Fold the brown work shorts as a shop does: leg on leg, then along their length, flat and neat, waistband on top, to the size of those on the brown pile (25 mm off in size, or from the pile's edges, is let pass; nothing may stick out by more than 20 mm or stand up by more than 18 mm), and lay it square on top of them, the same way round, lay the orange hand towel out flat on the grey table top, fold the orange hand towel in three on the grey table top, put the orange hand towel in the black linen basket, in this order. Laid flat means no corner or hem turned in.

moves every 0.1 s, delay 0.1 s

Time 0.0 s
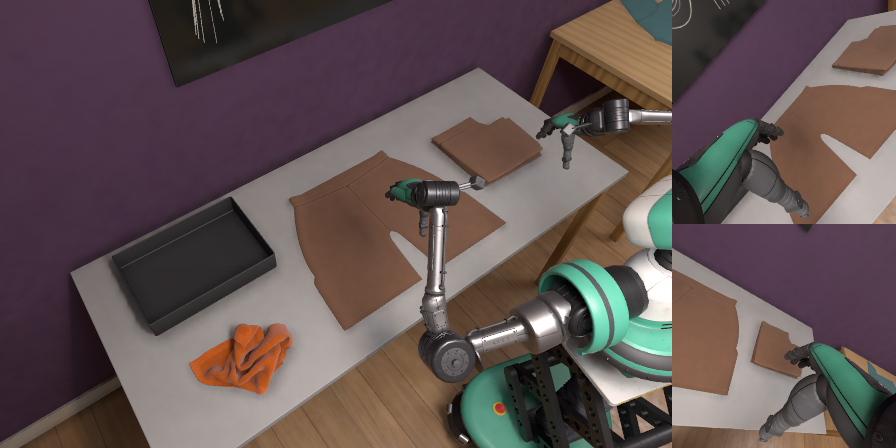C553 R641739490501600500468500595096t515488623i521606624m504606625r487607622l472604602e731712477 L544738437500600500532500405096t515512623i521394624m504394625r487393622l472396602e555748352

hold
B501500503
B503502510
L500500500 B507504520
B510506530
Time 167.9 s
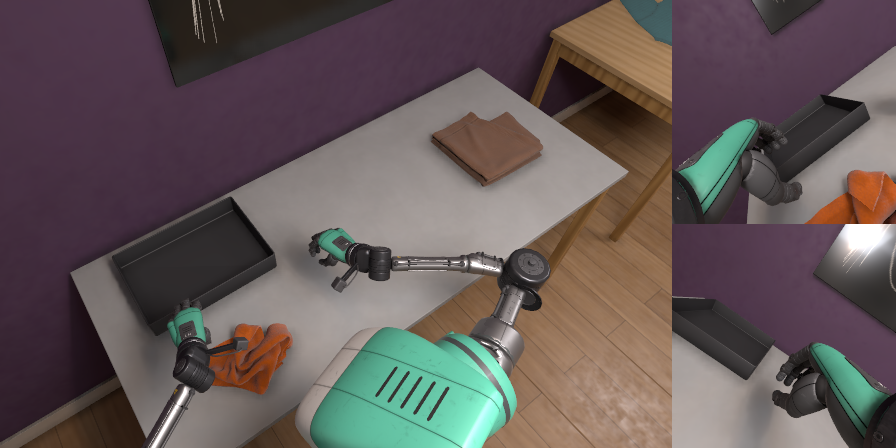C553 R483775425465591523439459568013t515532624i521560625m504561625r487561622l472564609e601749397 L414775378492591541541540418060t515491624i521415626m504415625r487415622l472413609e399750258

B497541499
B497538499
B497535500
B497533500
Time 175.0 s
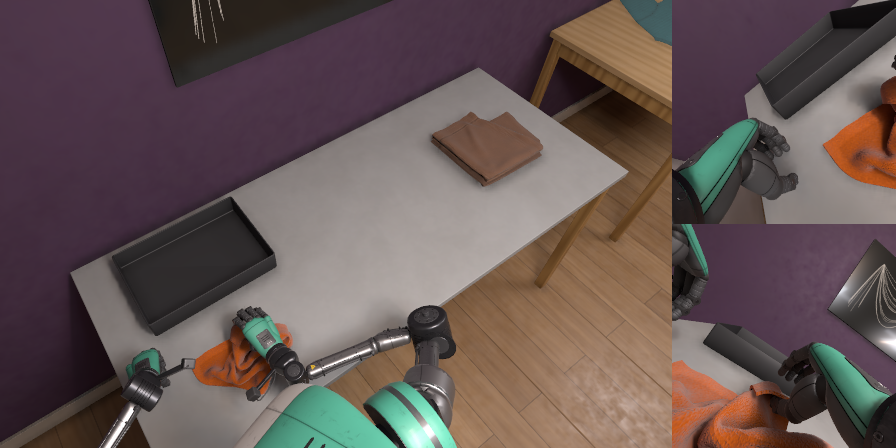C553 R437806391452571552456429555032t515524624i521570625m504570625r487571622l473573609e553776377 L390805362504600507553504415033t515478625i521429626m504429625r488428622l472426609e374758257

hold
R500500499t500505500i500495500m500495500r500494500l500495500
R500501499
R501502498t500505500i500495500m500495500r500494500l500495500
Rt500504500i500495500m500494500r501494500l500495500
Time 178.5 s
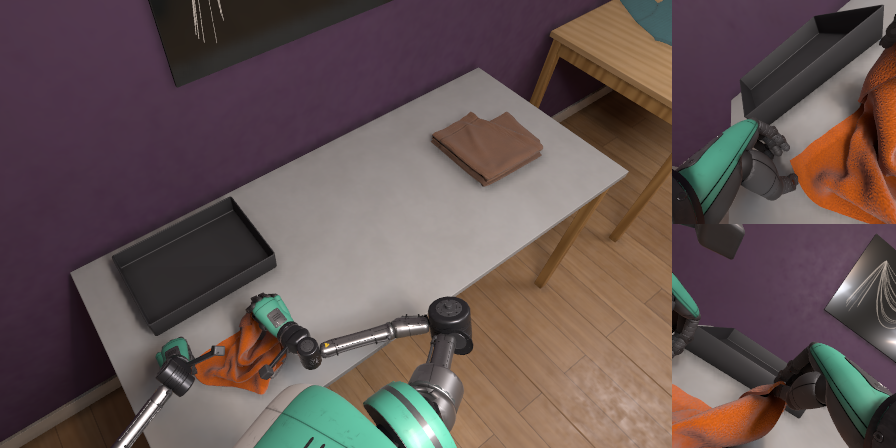C553 R445795400451573548453432556000t516539625i521552626m503546625r487547621l473549609e564766378 L404811372504600507553504415035t515478625i521428626m504428625r487427622l472426609e378763271

R507498508 L506505504
R504499504
R501500501
hold
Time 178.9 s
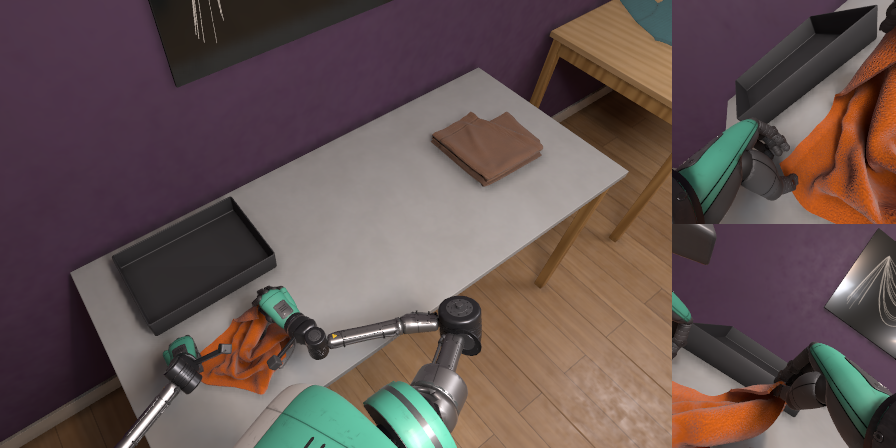C553 R448795403451574546451433556000t516539625i521552626m503546625r487547621l473549609e568763377 L407813374504600507553504415035t515478625i521428626m504428625r487427622l472426609e379764273

hold
L501500500
hold
L499500501499499500500
L497500501
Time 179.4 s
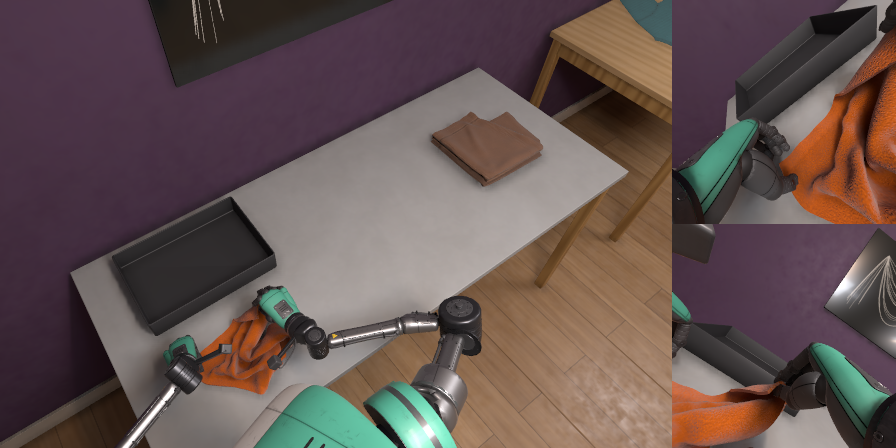C553 R448795403451574546451433556000t516539625i521552626m503546625r487547621l473549609e568763377 L407814374504600507553504415035t515478625i521428626m504428625r487427622l472426609e379764273

L496501502498498501500
L496503502498497501500
L497504502498497501500
L498505502498497501500
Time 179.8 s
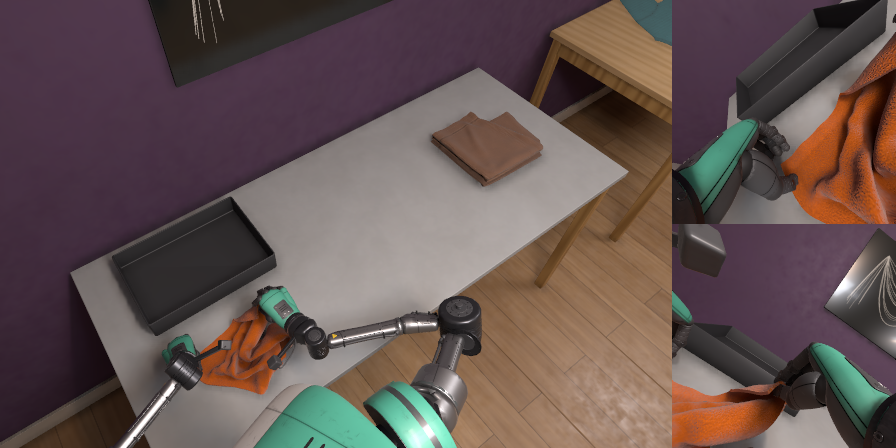C553 R448795403451574546451433556000t516539625i521552626m503546625r487547621l473549609e568763377 L405814375503600504556502417035t515478625i521428626m504428625r487427622l472426609e380764275

L499507501
L500508501
L499507500
L500506500
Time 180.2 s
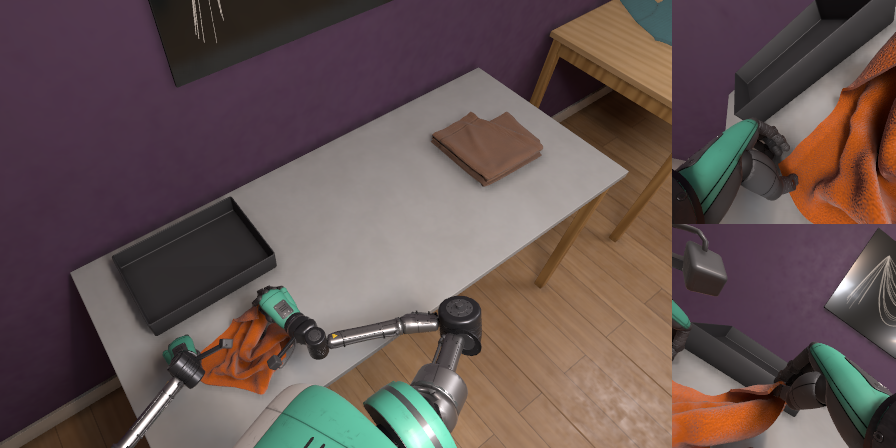C553 R448795403451574546451433556000t516539625i521552626m503546625r487547621l473549609e568763377 L405817375502600503557501418035t514479625i521428626m504428625r487427622l472426609e381765277

hold
Lt501500500
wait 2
L500504498t501497500i500504500m500503500r500503500l500503500
L501503497t501495500i500506500m500505500r500505500l500505500
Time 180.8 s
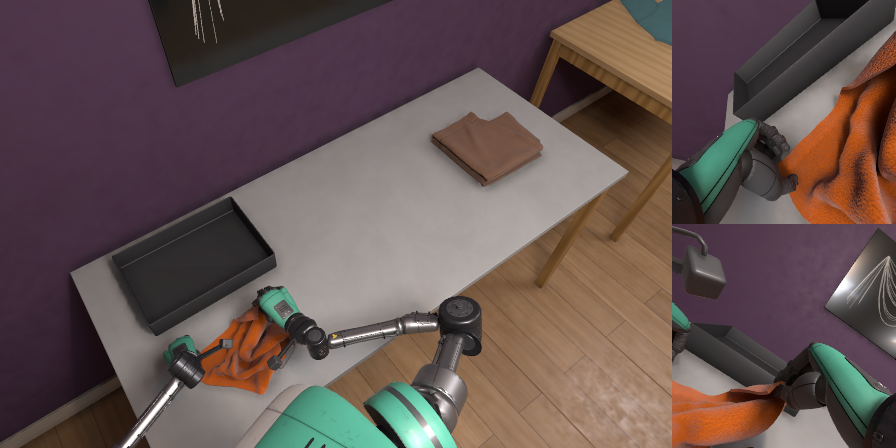C553 R448795403451574546451433556000t516539625i521552626m503546625r487547621l473549609e568763377 L405818375502600503557501418036t514479624i521428626m504428625r487427622l472426609e381766277

L502503497i500506500m500505500r500505500l500505500
L501503498t500496500i500506500m500505500r500505500l500505500
L501503497t501496500i500506500m500505500r500505500l500505500
L501503497t501496500i500506500m500505500r500505500l500506500
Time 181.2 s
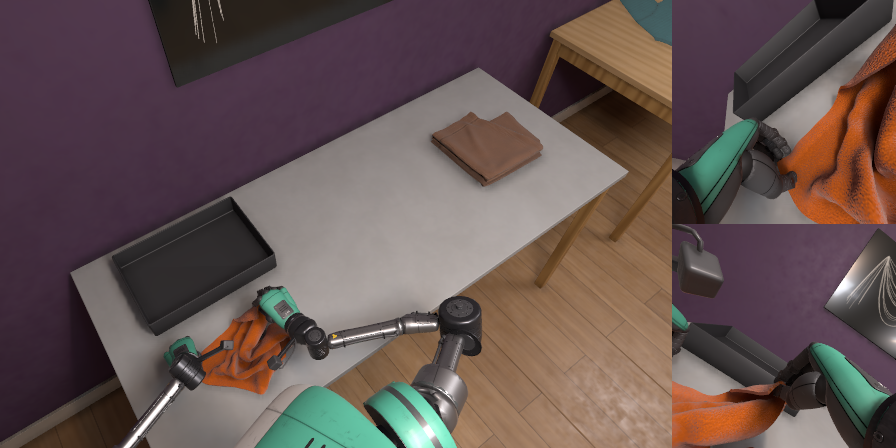C553 R448795403451574546451433556000t516539625i521552626m503546625r487547621l473549609e568763377 L405818374502600503557501418024t514474624i521436626m504434625r487434622l472432609e381766276

L501503497t501496500i500506500m500505500r500505500l501506500
L501503497t500496500i500506500m500505500r500505500l501506500
L502503497t500496500i500507499m500505500r500505500l500506500
L502503497i500507500m500505500r500505500l500505500
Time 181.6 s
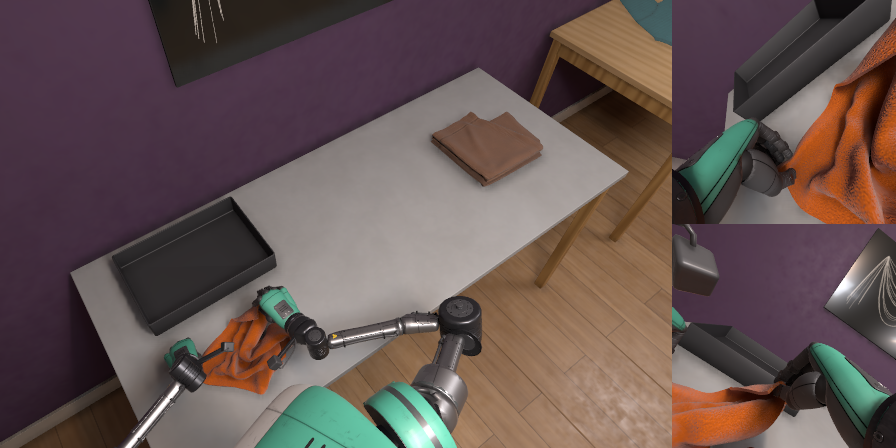C553 R448795403451574546451433556000t516539625i521552626m503546625r487547621l473549609e568763377 L406818373502600503557501418012t515469624i521443626m504441625r487440622l473439609e380766275

Lt500497501i500506500m500505500r500505500l500505500
L501503497t500497501i500507499m500505500r500505500l500506500
L502503497t500496500m500506500r500505500l500506500
L502504497t500494500m500506500r500505500l500506500
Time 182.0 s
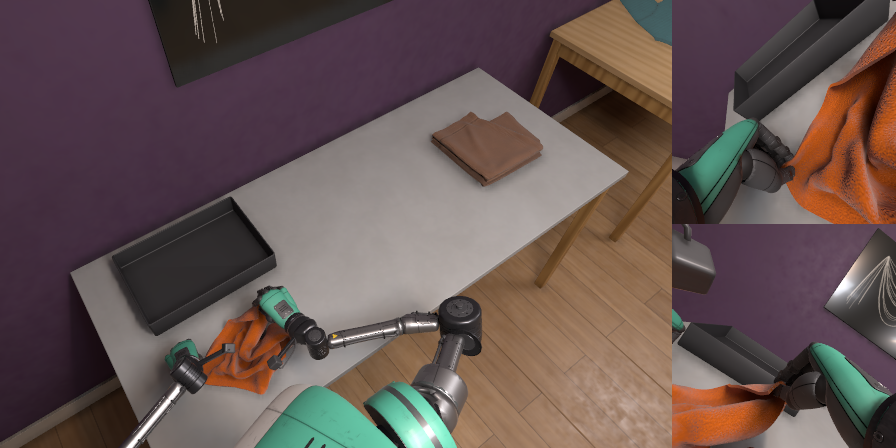C553 R448795403451574546451433556000t516539625i521552626m503546625r487547621l473549609e568763377 L407818373502600503557501418003t515466625i522449626m504447626r487446622l472446610e380766275

Lt500499499i499503499m500506499r500506500
Lt501489497i499508497m500503498
Lt503473489i497518492m501508495
Lt506459478i497525487m501512493
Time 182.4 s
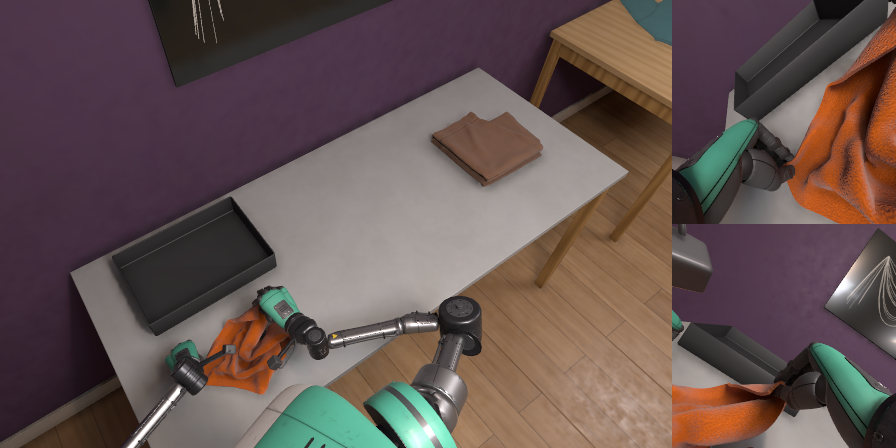C553 R448795403451574546451433556000t516539625i521552626m503546625r487547621l473549609e568763377 L407818372502600503557501418001t515465625i522450626m504449626r487452622l472451610e380766275

Lt506456475i495526486m501513493
Lm500513492
hold
hold
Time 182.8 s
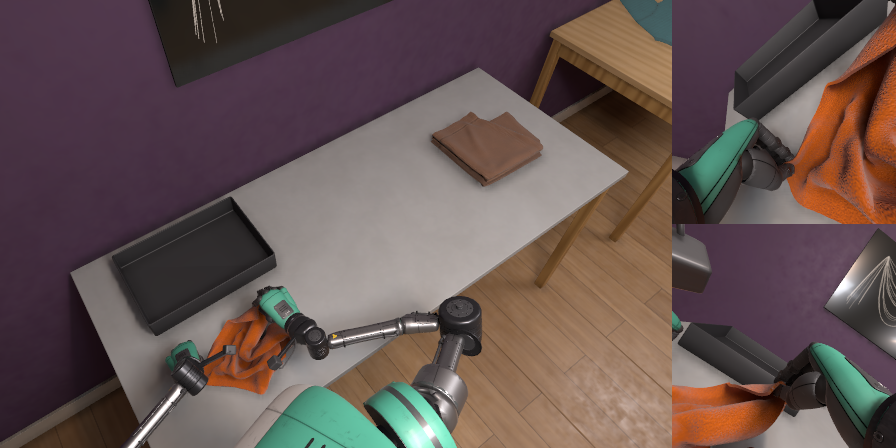C553 R448795403451574546451433556000t516539625i521552626m503546625r487547621l473549609e568763377 L407818372502600503557501418000t515463624i522449626m506449626r487453622l472451610e380766275

hold
L500497499502501500500
R499499501 L500490499503501501500
R499497501 L499484499504501502500e496492495
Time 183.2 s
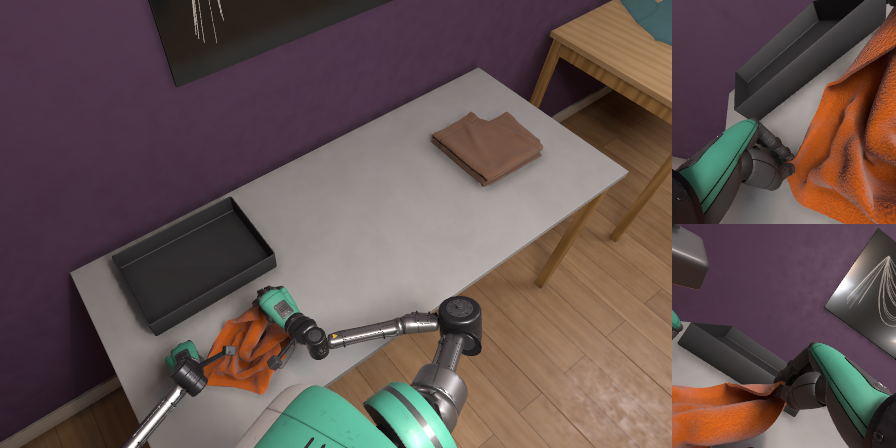C553 R448795403451574546451433556000t516539625i521552626m503546625r487547621l473549609e568763377 L407817372502600504557503418000t516463624i522449626m507448626r487453622l472451610e380766274

R500495500 L500480500505501502500
R500494500 L499478499507501503500
R500493500499500499500 L499478499507501504500
R499492501 L498478499508502505500
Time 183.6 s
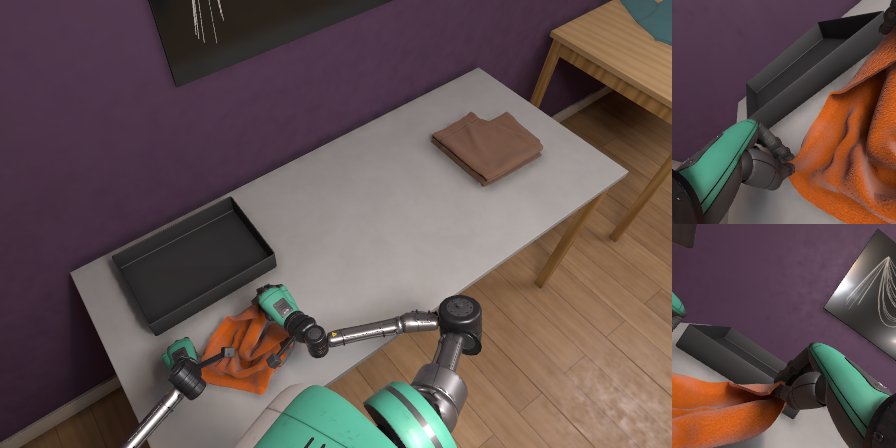C553 R448793404451574546451433556000t516539625i521552626m503546625r487547621l473549609e568763377 L406809372498599512555511417000t516463624i522449626m507448626r487453622l472451610e378763272

R500491501500500499500 L497478499509502506500
R500490501 L496477498510501506500
R500489501 L495476497510501507500
R499488501 L494476497510502507500e495493487
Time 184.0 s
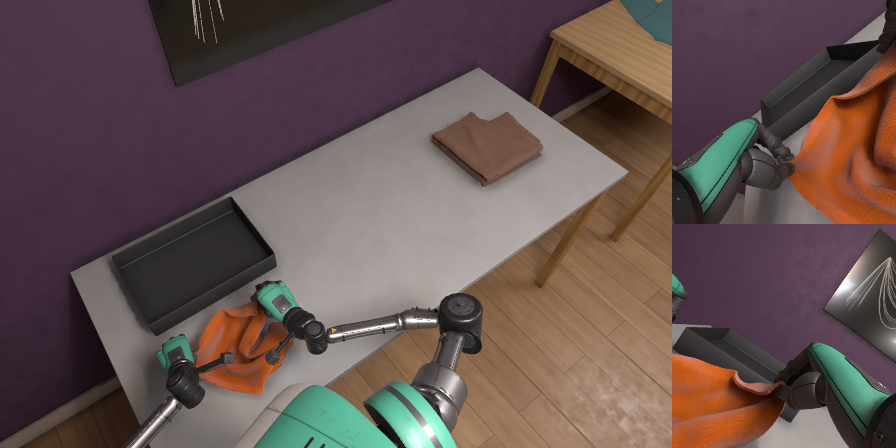C553 R447789404452575546450434556000t516539625i521552626m503546625r487547621l473549609e568761377 L405799372490596525552527419000t516462624i522449626m507448626r487453622l472451610e377762268

R499487501500501499500 L494476498511502507500e495493487
R499485502 L494476498511502507500e496494487
R499484502500500499500 L495476498511502507500
R499482502 L495474500510501507500
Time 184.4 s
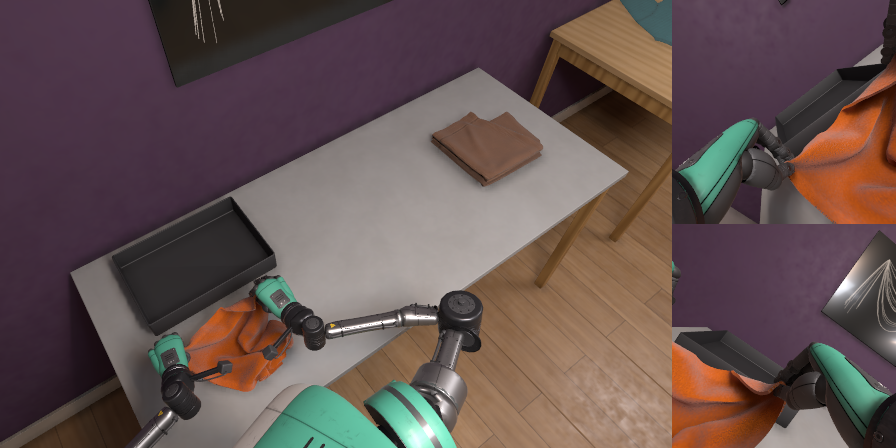C553 R447783405453575546450434557000t516539625i521552626m503546625r487547621l473549609e568760378 L402789372481590540546544423000t516462624i522449626m507448626r487453622l472451610e375759263

R499482502e499490503 L496474500508501506500
R499480503500500499500 L496472501506501504500
R499479503 L496472502504500503500m498515492
R499478503 L496472502503500502500
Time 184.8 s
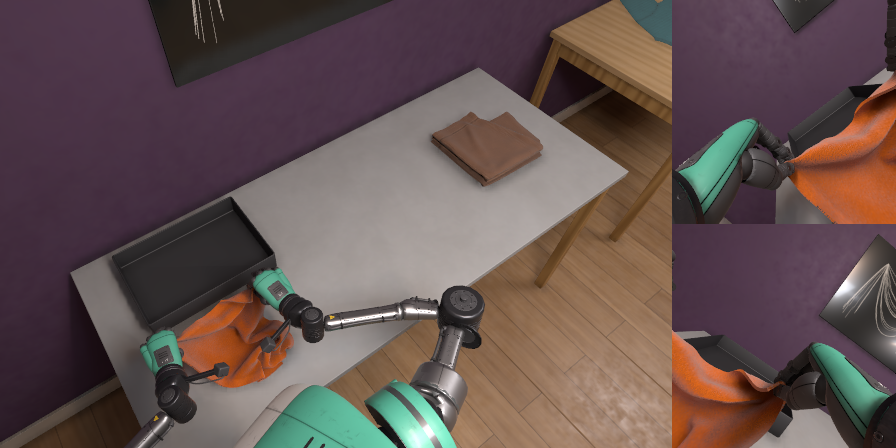C553 R447776406454576546449435557000t516539625i521552626m503546625r487547621l473549609e567756379 L400778372475583549541555428000t516462624i522449626m507448626r487453622l472451610e374758260

R499478503 L497472502503500502500e498487500
R499477503500500499500 L496472501503500502500t506458475
R499476503 L497473502503500502500
R499478503 L497475502502500502500
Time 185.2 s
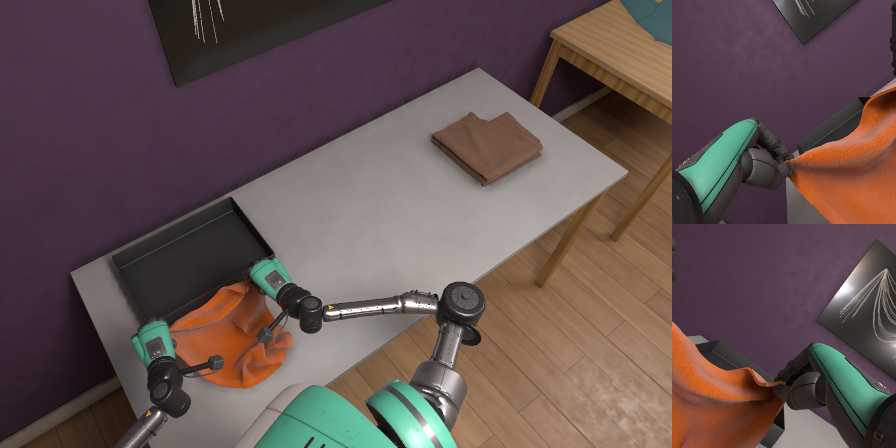C553 R446766408455576546449435557000t516540625i521552626m503546625r487547621l473549609e566753380 L398766373473580553540559430000t516462624i522449626m505449626r487453622l472451610e373753260

R499478503 L497476502502500502500
R499479503500500499500 L497478502502500501500
R499480502 L498479502502500501500
R499481502 L498481502502500501500
